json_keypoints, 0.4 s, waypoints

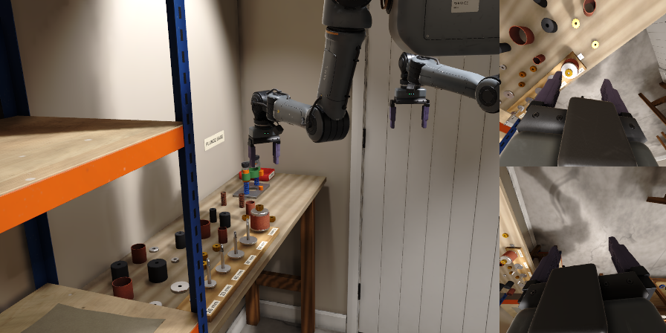R 534 8 353, 0 0 -100, 0 -100 0, 94. L 433 498 249, 6 3 -100, 45 -89 0, 76. Base. Camera -1079 329 668, 95 14 -27, 13 -99 -4
{"right": {"points": [534.4, 8.0, 473.4, 534.4, 65.1, 353.4, 534.4, -48.9, 353.4]}, "left": {"points": [426.3, 494.1, 368.3, 454.9, 454.8, 248.6, 411.7, 540.4, 248.6]}, "base": [0.0, 0.0, 0.000]}

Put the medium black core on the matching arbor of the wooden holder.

{"right": {"points": [534.5, 8.2, 473.5, 534.5, 65.2, 353.5, 534.5, -48.8, 353.5]}, "left": {"points": [433.4, 567.4, 371.0, 479.0, 569.1, 252.7, 404.3, 602.7, 252.7]}, "base": [0.1, -0.2, 0.000]}
